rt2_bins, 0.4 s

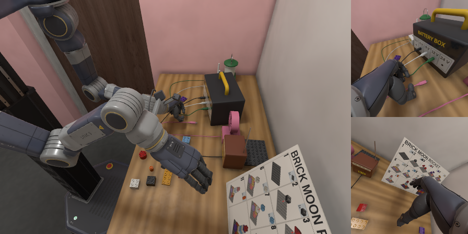R 600 -56 236, 0 0 -100, 100 0 0, 96, tips 15 -12 123, 21 106 124, 4 106 125, -13 107 122, -28 104 102. L 470 307 46, 49 10 -87, 21 -98 0, 9, tips 18 -30 107, 18 -64 108, 6 -43 74, -10 -40 66, -21 -39 60. Base. Camera 689 -281 693, -28 64 -72, 94 34 -7

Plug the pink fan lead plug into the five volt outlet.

0 128 128 128 128 128 128 0 128 128 128 128 128 128 128 128 128 128 128 128 128 128 128 136 129 116 128 128 128 231 128 128 128 128 128 128 128 128 128 128 128 128 128 128 128 128 128 128
